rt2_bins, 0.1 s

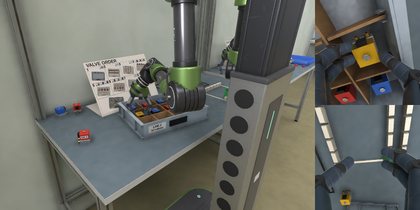R 287 -513 152, 0 0 -100, -100 0 0, 44, tips 0 -31 146, 12 30 147, -12 30 147. L 362 162 59, 2 2 -100, 63 77 3, 39, tips 0 27 145, 12 -31 146, -12 -27 147. Base. Camera -367 733 512, 66 -63 -41, -69 -73 1

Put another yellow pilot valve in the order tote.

0 128 128 128 128 128 128 168 128 128 128 128 128 128 128 128 128 129 129 139 128 128 133 169 128 129 128 128 128 128 128 128 128 128 128 128
